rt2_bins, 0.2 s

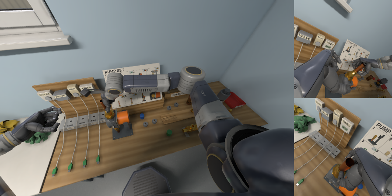R 473 125 327, -24 24 -94, 94 30 -16, 12, tips 18 28 107, 18 64 108, 6 45 64, -10 43 57, -22 42 52. L 413 291 400, 8 -95 -30, -100 -9 0, 30, tips 16 -16 107, 16 -78 107, 6 -44 74, -10 -40 66, -22 -39 59. Base. Head -14 49. Camera 110 -18 785, 64 -16 -75, -25 -97 0

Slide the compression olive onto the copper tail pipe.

0 128 128 126 128 128 128 255 128 128 128 128 128 128 128 128 128 128 128 128 128 128 128 128 128 128 128 128 128 175 128 128 128 128 128 128 128 128 128 128 128 128 128 128 128 128 128 128 128 128
